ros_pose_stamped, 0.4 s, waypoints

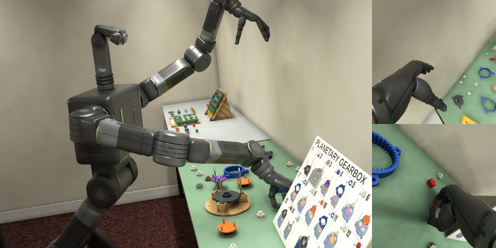R 632 -117 4, 2 -19 -98, 100 10 0, 8, tips 18 30 107, 18 62 108, 6 43 70, -10 40 62, -21 39 56. L 526 301 535, 0 0 -100, -100 0 0, 96, tips 15 12 123, 21 -106 124, 4 -106 125, -13 -107 122, -28 -104 102. Base. Camera 669 -1317 628, -26 93 -24, 96 24 -12
right_pose: {position: {x: 0.6321, y: -0.1174, z: 0.0036}, orientation: {x: 0.670, y: 0.736, z: -0.065, w: 0.073}}
right_gripper: {position: 0.0077}
right_thumb: {thumb_x: 0.0176, thumb_y: 0.0300, thumb_z: 0.1069}
right_index: {index_x: 0.0178, index_y: 0.0619, index_z: 0.1083}
right_middle: {middle_x: 0.0064, middle_y: 0.0434, middle_z: 0.0704}
right_ring: {ring_x: -0.0097, ring_y: 0.0401, ring_z: 0.0620}
right_little: {little_x: -0.0214, little_y: 0.0394, little_z: 0.0564}
left_pose: {position: {x: 0.5260, y: 0.3010, z: 0.5350}, orientation: {x: 0.707, y: -0.708, z: 0.000, w: 0.001}}
left_gripper: {position: 0.0960}
left_thumb: {thumb_x: 0.0150, thumb_y: 0.0120, thumb_z: 0.1231}
left_index: {index_x: 0.0211, index_y: -0.1057, index_z: 0.1242}
left_middle: {middle_x: 0.0040, middle_y: -0.1062, middle_z: 0.1253}
left_ring: {ring_x: -0.0125, ring_y: -0.1069, ring_z: 0.1215}
left_little: {little_x: -0.0281, little_y: -0.1044, little_z: 0.1022}
base: {forward: 0.0000, left: 0.0000, turn_left: 0.000}

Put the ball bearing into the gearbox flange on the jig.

right_pose: {position: {x: 0.6326, y: -0.1176, z: 0.0124}, orientation: {x: 0.670, y: 0.736, z: -0.065, w: 0.073}}
right_gripper: {position: 0.0000}
right_thumb: {thumb_x: 0.0175, thumb_y: 0.0346, thumb_z: 0.1046}
right_index: {index_x: 0.0188, index_y: 0.0557, index_z: 0.1053}
right_middle: {middle_x: 0.0064, middle_y: 0.0434, middle_z: 0.0655}
right_ring: {ring_x: -0.0096, ring_y: 0.0412, ring_z: 0.0576}
right_little: {little_x: -0.0209, little_y: 0.0401, little_z: 0.0529}
left_pose: {position: {x: 0.5258, y: 0.3010, z: 0.5351}, orientation: {x: 0.707, y: -0.708, z: 0.000, w: 0.001}}
base: {forward: -0.0001, left: -0.0001, turn_left: 0.000}
